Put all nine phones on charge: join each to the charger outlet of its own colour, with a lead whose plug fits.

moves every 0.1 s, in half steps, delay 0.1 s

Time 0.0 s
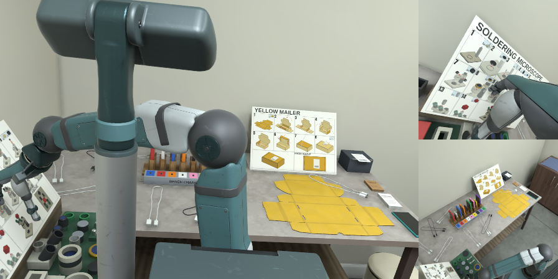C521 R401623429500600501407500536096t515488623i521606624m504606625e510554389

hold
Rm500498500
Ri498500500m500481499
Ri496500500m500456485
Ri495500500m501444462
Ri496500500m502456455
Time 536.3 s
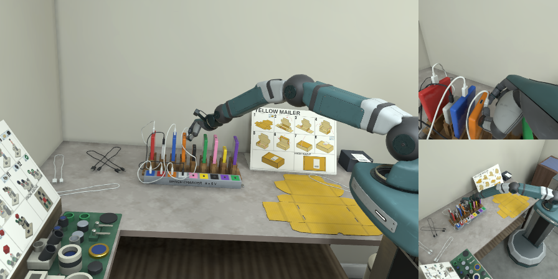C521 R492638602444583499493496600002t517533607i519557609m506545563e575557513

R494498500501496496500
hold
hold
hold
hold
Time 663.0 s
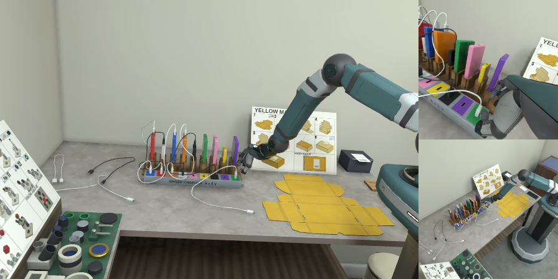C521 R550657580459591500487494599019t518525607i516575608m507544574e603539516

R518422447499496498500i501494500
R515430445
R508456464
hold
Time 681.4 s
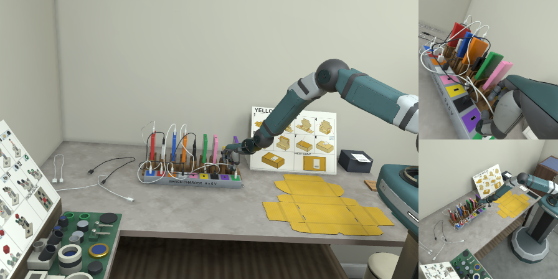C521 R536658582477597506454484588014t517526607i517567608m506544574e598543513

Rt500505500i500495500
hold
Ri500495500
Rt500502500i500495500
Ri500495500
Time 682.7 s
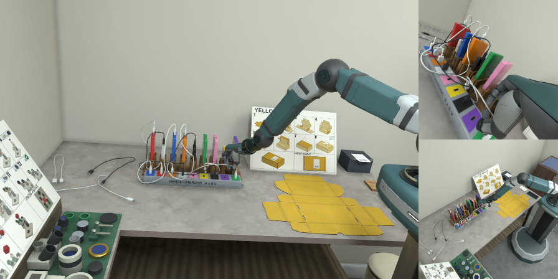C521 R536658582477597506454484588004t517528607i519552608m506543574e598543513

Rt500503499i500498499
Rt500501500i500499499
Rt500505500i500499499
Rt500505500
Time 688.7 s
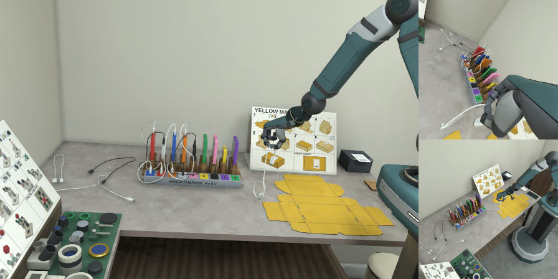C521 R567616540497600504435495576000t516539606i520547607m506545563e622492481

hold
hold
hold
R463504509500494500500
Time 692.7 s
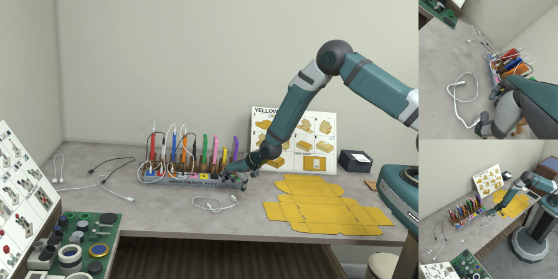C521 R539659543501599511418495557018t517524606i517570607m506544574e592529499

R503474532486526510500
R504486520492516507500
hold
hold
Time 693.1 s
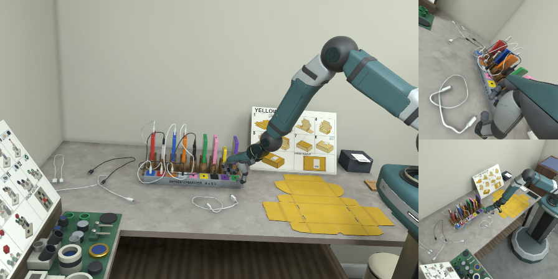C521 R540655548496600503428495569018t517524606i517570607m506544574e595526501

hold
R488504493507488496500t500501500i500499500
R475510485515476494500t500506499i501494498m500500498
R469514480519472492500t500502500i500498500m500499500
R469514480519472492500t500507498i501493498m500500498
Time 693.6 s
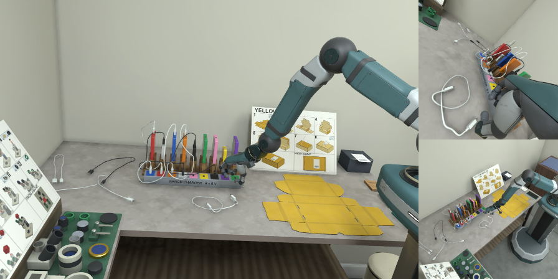C521 R537656547498600509422493562016t517525606i517569607m506544574e593528500

R469514480517472493500t500501500i500498500m500500501
R469514480519472492500t500506498i501493498m500500498
R468514478519472492500t500497502i499503502m500500502
R468514478519474494500t500496501m500500501
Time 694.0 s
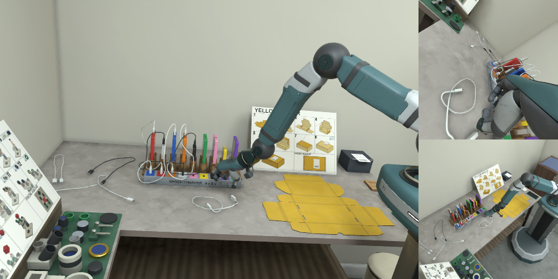C521 R531659544501597522410491542008t517530605i518564606m506543573e589531498

R470514476519474494500
R470514476519472494500
R470514476519474492500
R472518477519474494500
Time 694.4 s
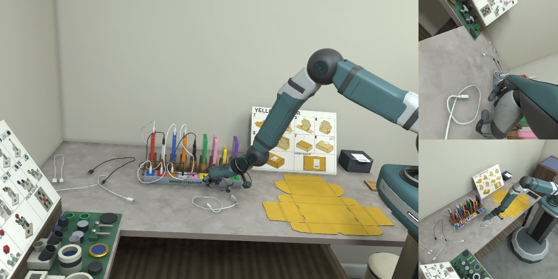C521 R524662539500593536403491522013t517527606i517567608m506543574e584535495

R475526478521474494500
R482540482519476494500
R488548489515484495500
R496550495510490497500
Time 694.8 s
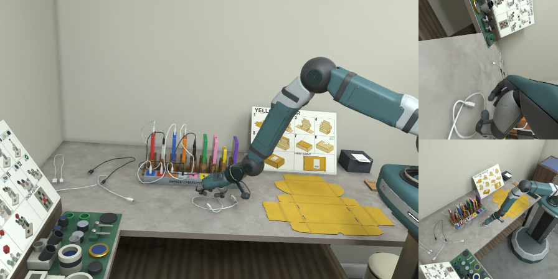C521 R519668536496587549400495501014t517526606i517567608m506543574e580542493

R499542498
R499532498
R499516498
hold
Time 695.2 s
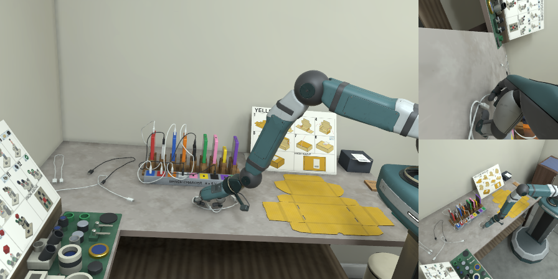C521 R518677535495585553400496497014t517526606i517567608m506543574e578551493

R500500500
hold
Rt501505501i501495500
hold
Rt500504500i501494499
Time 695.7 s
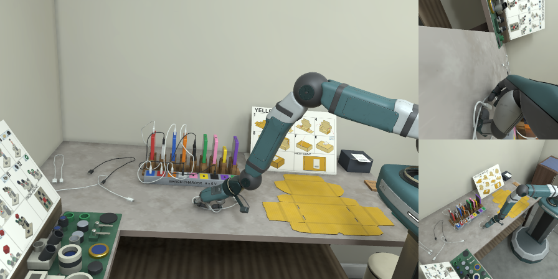C521 R518678535495585553400496497011t518528607i518565608m506543574e578551493

Rt500502500i501494500
Rt499502500i500495500
Rt500502500i500495500
Rt500503500i500495500
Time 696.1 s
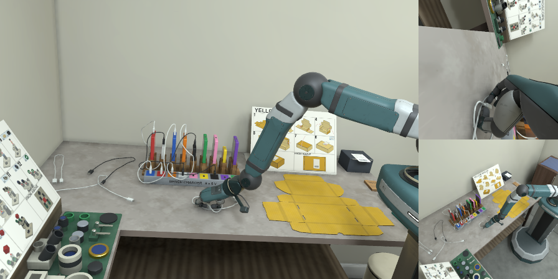C521 R518678535495585553400496497004t518532607i518559608m506543574e578551493

Rt500503500i501495500
Rt500504500i501495500
Rt500501499i500498499
Rt501505497i501495496m500500498
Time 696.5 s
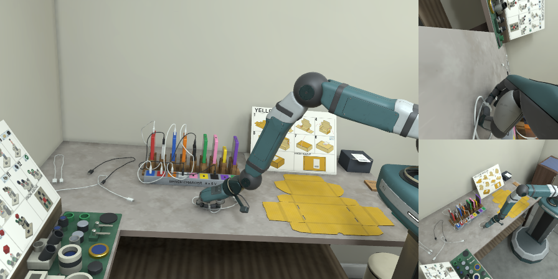C521 R518678535495585553400496497000t518534607i519555609m506543574e578551493

Rt501509494i502491493m500500497
Rt501510494i502490493m500500497
Rt501510495i502489493m500500497
Rt501510495m500500497
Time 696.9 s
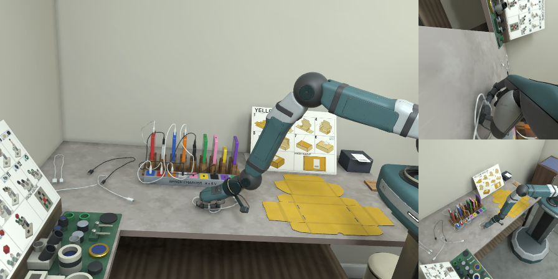C521 R518678535495585553400496497000t518536605i522554608m506543571e578551493

Rm500500497
Ri502488493m500500497
hold
Rt501511494m500500497
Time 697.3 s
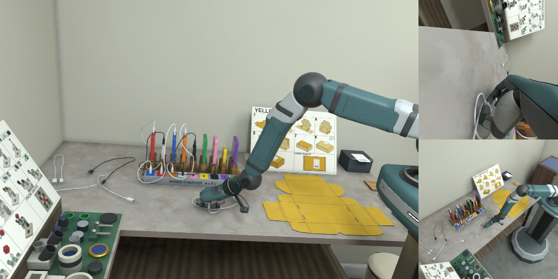C521 R518678535495585553400496497000t518535606i519554608m506544567e578551493

hold
R500496500m500500497
R501462504494506502500
R503418510488512501500
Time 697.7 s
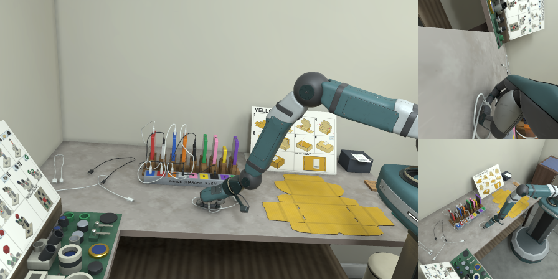C521 R518677535495585552400496497000t518535606i519554608m506544564e578551493

R507394510485516500500m500501499
R510392512484516501500
R512394513481520499500
R517394514479522500500
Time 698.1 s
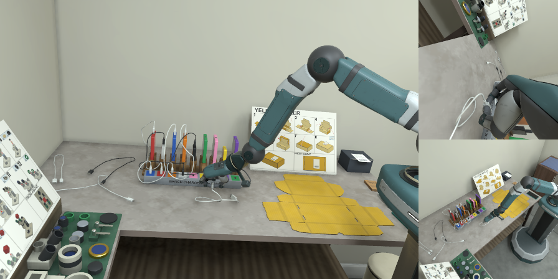C521 R520655537500590543401495510000t518535606i519554608m506544563e584533492

R521394515479524500500
R523394514479524498500
R523394514479526498500
R525396515479526500500
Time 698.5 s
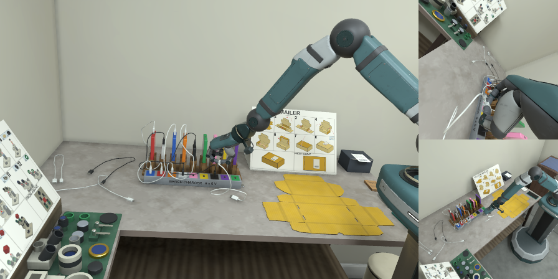C521 R524632539506596527404498528000t518535606i519554608m506544563e594514488

R525396515479526500500
R525396514481526499500
R525396514483522499500
R525396515487518498500
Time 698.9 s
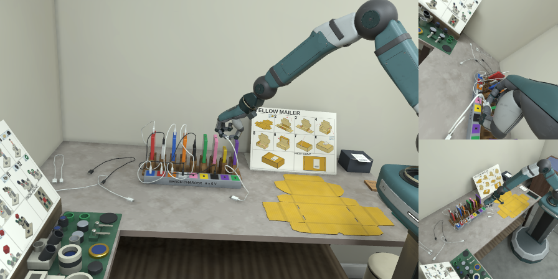C521 R530609541509599511411503546000t518535606i519554608m506544563e605502483

R527398515491514498500
R529398514498510501500
R531398514500506500500
R531398514499506498500
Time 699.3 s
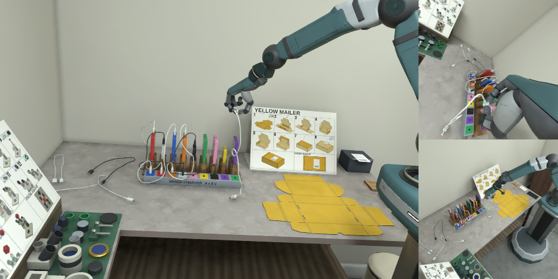C521 R536586544510599505416505554000t518535606i519554608m506544563e616493478

R529398514499506498500
R529398514500506500500
R537402514500506500500
R548408515500508500500
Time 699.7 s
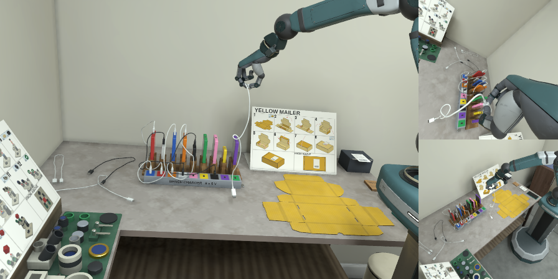C521 R543564546510599505419506558000t518535606i519554608m506544563e624488472

R564426512500510500500
R578448510499512498500
R573468508499512498500
R560482505500510500500
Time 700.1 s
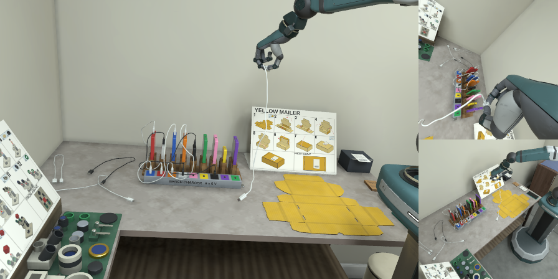C521 R557549548511599504424506564000t518535606i519554608m506544563e634484466

R535492504
R513496502
R503500503499500498500
hold
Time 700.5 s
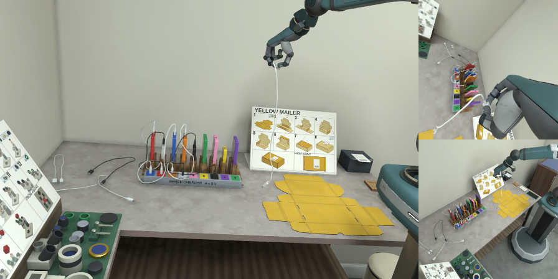C521 R563547549511599504426506567000t518535606i519554608m506544563e638483463

hold
hold
hold
hold
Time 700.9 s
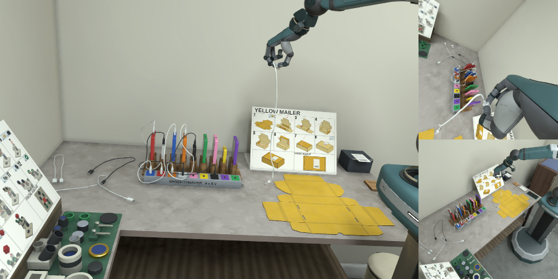C521 R564547549511599503426506567000t518535606i519554608m506544563e638483463

hold
hold
hold
hold
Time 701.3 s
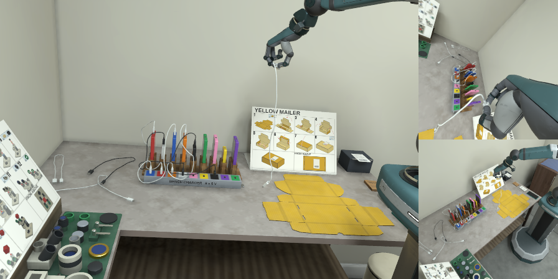C521 R563547549511599503426506567000t518535606i519554608m506544563e638483463

hold
hold
hold
hold
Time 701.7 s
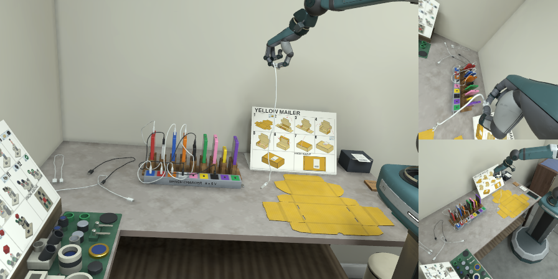C521 R563547549511599503426506567000t518535606i519554608m506544563e638483463

hold
hold
hold
hold
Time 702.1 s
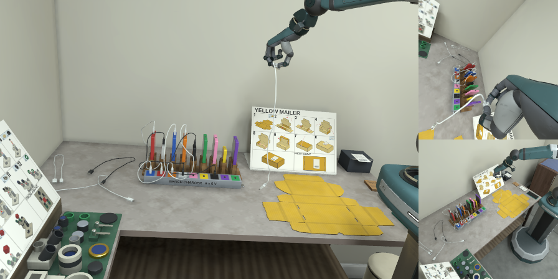C521 R563547549511599503426506567000t518535606i519554608m506544563e638483463

hold
Rt502511495
hold
hold
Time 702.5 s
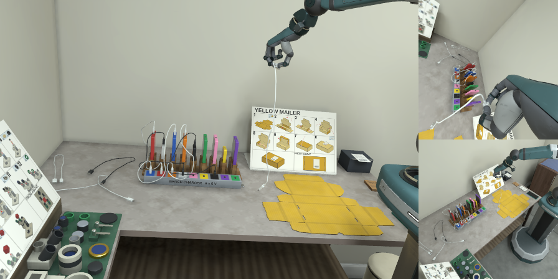C521 R563547549511599503426506567000t518535606i519554608m506544563e638483463

hold
hold
hold
hold
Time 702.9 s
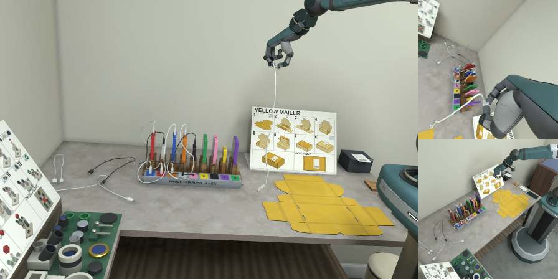C521 R563547549511599503426506567000t518535606i519554609m506544563e638483463

hold
hold
hold
hold
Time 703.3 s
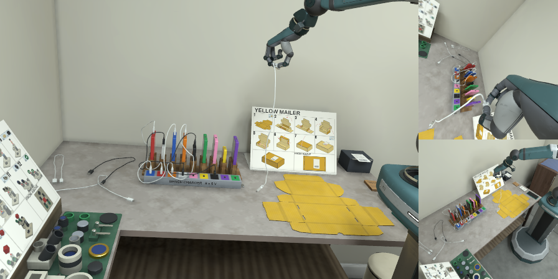C521 R563547549511599503426506567000t518535606i519554609m506544563e638483463

hold
hold
hold
hold
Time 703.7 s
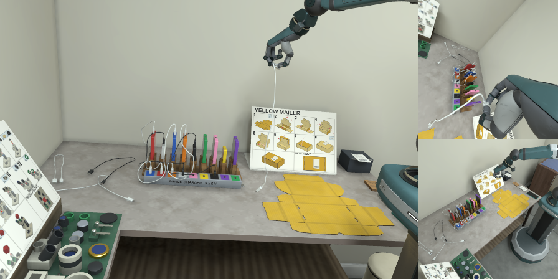C521 R563547549511599503426506567000t518535606i519554609m506544563e638483463

hold
hold
hold
hold
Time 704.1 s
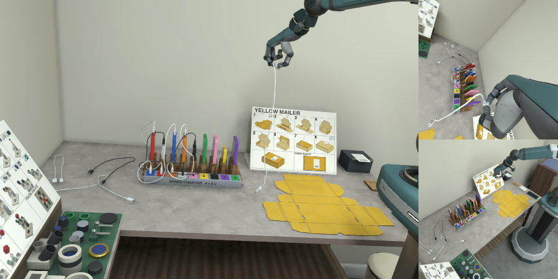C521 R563547549511599503426506567000t518535606i519554609m506544563e638483463

hold
hold
hold
hold
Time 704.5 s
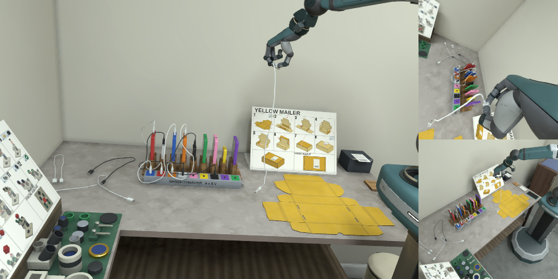C521 R563547549511599503426506567000t518535606i519554609m506544563e638483463

hold
hold
hold
hold
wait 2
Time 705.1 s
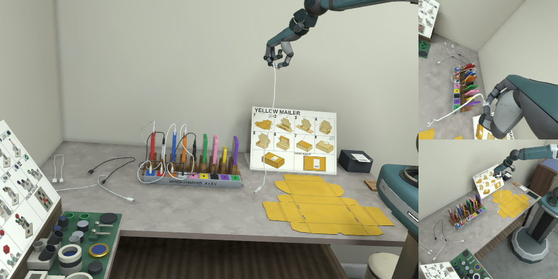C521 R563547549511599503426506567000t518535606i519554609m506544563e638483463

hold
R490530524500502500500
R481560547500504500500
R472574554
R467574545
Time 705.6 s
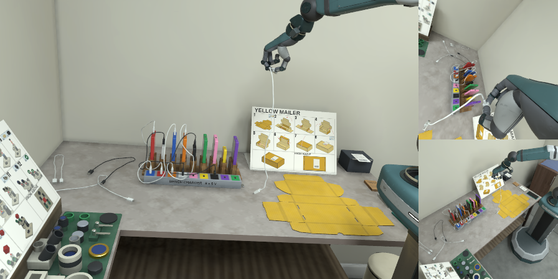C521 R562554554511599503427506568000t518535606i519554609m506544563e634484468

R459572523500498500500
R447570505501494502500
R440570495501490502500
R438568489500490500500
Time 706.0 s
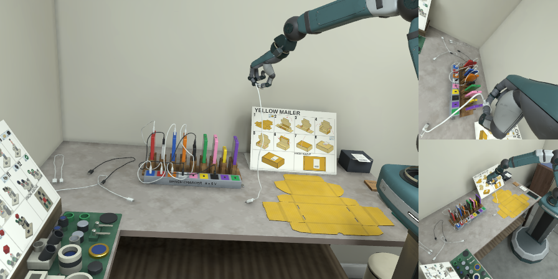C521 R552570560511599503426507567000t518535606i519554609m506544563e625490478

R437566483500490500500
R436564481501490502500
R436564481502490501500
R434564482501488502500
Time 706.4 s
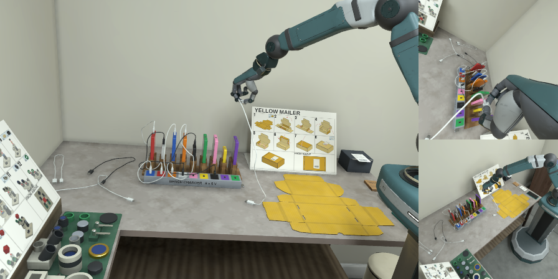C521 R539585557511599503421507561000t518535606i519554609m506544563e615496483

R434564480500490500500
R435564477500490500500
R436564475501490502500
R438564474501490502500
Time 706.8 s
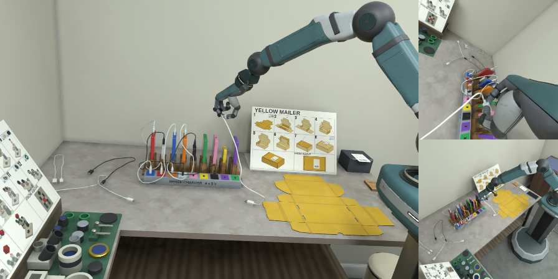C521 R525599554511599504416507554000t518535606i519554609m506544563e605504487

R438566474502490501500
R441568476503488503500
R445572477506488505500
R450574477506488505500
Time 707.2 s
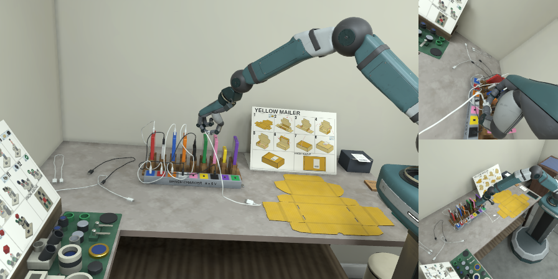C521 R511614549510599506412506547000t518535606i519554609m506544563e595515490

R454576478508488506500
R453578476508488506500
R455576476508488506500
R457576473509488508500
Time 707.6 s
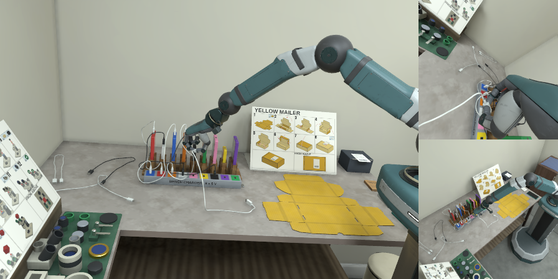C521 R501631544506599512408501539000t518535606i519554609m506544563e586527490

R463576465509490510500
R470574455507490510500
R481570443506492515500
R494568437507494517500
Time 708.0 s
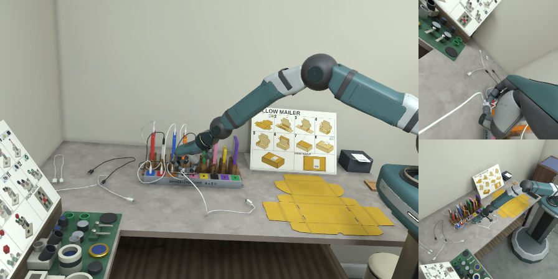C521 R492647537499598518405493531000t518535606i519554609m506544563e579539489

R517564439509496522500t503511495
R540558444510498528500
R560548455512502532500
R571540466510504535500
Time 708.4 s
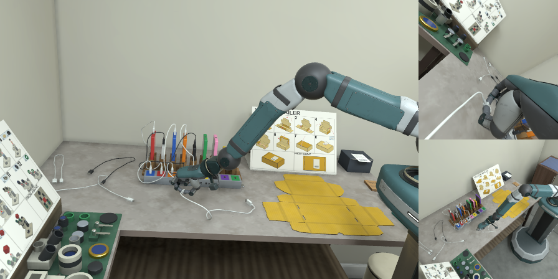C521 R495661525482595524407475527000t519535606i519554608m506544563e576544486

R575536478512506534500
R574530489514506533500
R572526496514506533500
R567522501513506531500
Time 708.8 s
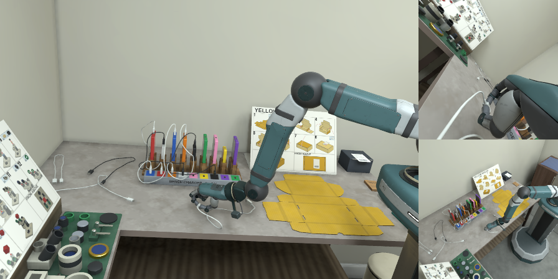C521 R510669519460585534417451526000t520535607i519553608m506544563e575552488

R556516504512506526500
R541512505510504520500t501509496i502491495
R524508503505502511500t500503498i500497498
Rt500499500i499501500
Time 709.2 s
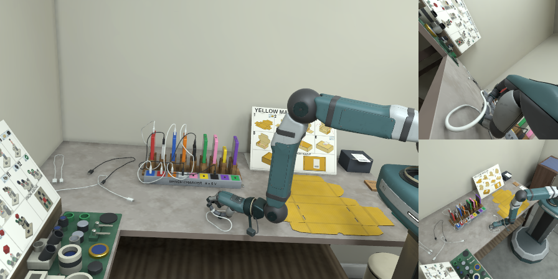C521 R521672520446573543430433524000t520535607i521553608m506544563e575564491

Rt500496500i495504500
Rt501494501i499505499
Rt498488500i498517498m500499505
Rt498490501i497514499m500500506
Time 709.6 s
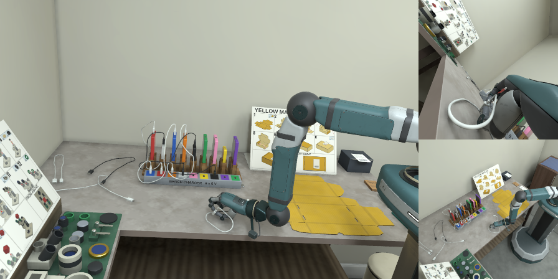C521 R522672520445571544431432524003t520532607i520557609m506544563e575565492

Rt498495500i498509500m500500506
R502502499500500500500t498498500m500500506
Ri500499500m500499505
R502502499
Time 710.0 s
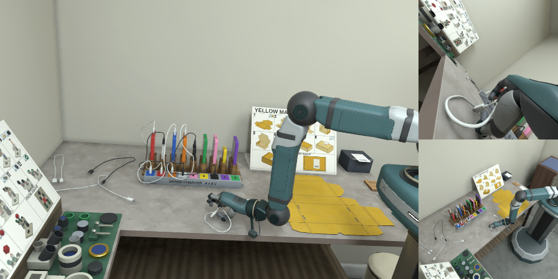C521 R522672520445571544431432524016t518526607i517569608m506544570e575565492

R515502494499500496500m500500502
R528500490495500489500t499498500
R530496489487502483500
R527490492479504479500t500499500
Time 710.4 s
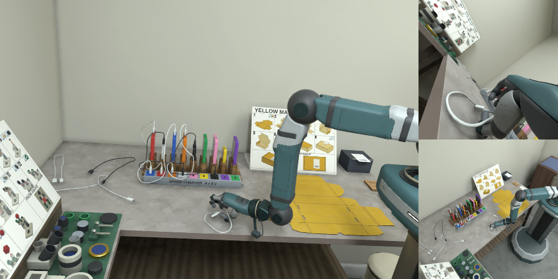C521 R526672519448574542428435526016t517525606i517569608m506543574e576562492

R522480496475506478500t501500500
R516470504472508481500i500501500
R508454529475514485500
R503444551480516489500
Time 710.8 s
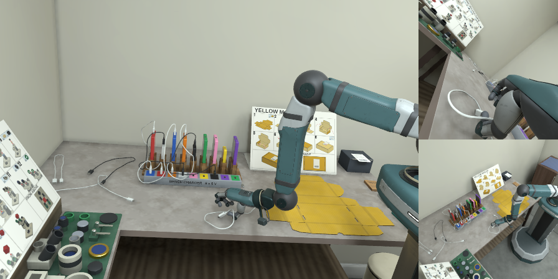C521 R531669517462588530421452539017t517524606i517569608m506543574e578548492

R501462539488512495500
R500486515
hold
hold
